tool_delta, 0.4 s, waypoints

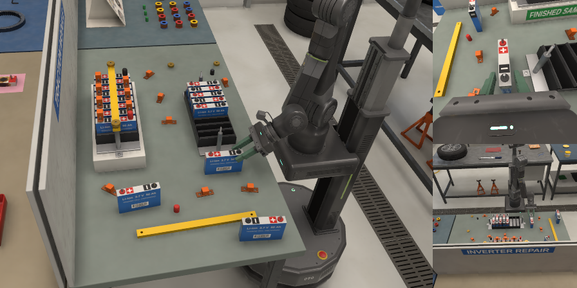R 154 995 1020, -77 62 -16, -20 0 98, 40. Base. Camera 1067, 6 68 73, 100 -8 0

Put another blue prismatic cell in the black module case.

R503484451500494501500 B500500500
